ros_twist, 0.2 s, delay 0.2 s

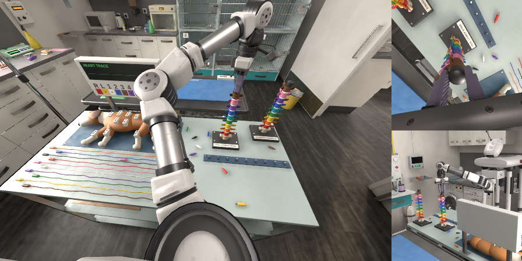R 762 -119 342, 0 -1 -100, -94 35 0, 27. Base. Camera 249 7 607, 69 7 -72, 10 -100 0

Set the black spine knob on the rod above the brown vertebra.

twist: {linear: {x: -0.002, y: 0.001, z: 0.000}, angular: {x: -0.04, y: 0.00, z: -0.64}}
gripper: {position: 0.000}
cmd_vel: {linear: {x: 0.000, y: 0.000}, angular: {z: 0.00}}
